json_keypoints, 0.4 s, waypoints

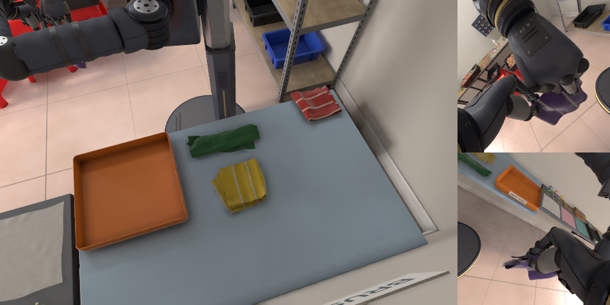R 415 3 208, 0 0 -100, -1 100 0, 0, tips 13 34 125, 23 47 124, 4 47 126, -10 43 56, -22 42 51. L 510 5 209, 0 0 -100, -1 100 0, 0, tips 16 -34 125, 25 -48 125, 8 -49 126, -10 -43 56, -22 -42 51. Base. Camera -114 866 847, 0 -45 -89, -100 7 -3
{"right": {"points": [415.0, 3.4, 328.0, 415.0, -6.9, 208.1, 414.9, 13.1, 208.0], "thumb": [13.1, 34.0, 124.9], "index": [22.8, 46.7, 124.5], "middle": [4.5, 47.4, 126.0], "ring": [-10.4, 42.8, 56.0], "little": [-21.7, 41.7, 51.1]}, "left": {"points": [510.4, 4.8, 328.7, 510.0, 15.0, 208.7, 510.1, -5.0, 208.7], "thumb": [15.5, -33.7, 125.4], "index": [24.8, -48.3, 125.0], "middle": [8.4, -49.0, 126.1], "ring": [-10.1, -42.9, 55.7], "little": [-21.8, -41.6, 50.9]}, "base": [0.0, 0.0, 0.000]}

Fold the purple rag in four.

{"right": {"points": [414.8, 3.2, 328.1, 414.8, -7.1, 208.2, 414.7, 12.9, 208.1], "thumb": [16.4, 52.0, 119.1], "index": [21.7, 42.0, 122.5], "middle": [5.5, 40.3, 121.5], "ring": [-10.7, 43.1, 55.7], "little": [-21.2, 41.6, 51.1]}, "left": {"points": [510.1, 4.6, 328.8, 509.7, 14.8, 208.9, 509.8, -5.2, 208.8], "thumb": [16.3, -53.7, 118.6], "index": [21.1, -39.5, 121.2], "middle": [5.8, -40.1, 121.1], "ring": [-10.6, -42.3, 56.1], "little": [-21.4, -41.6, 50.9]}, "base": [99.0, 0.0, -0.001]}
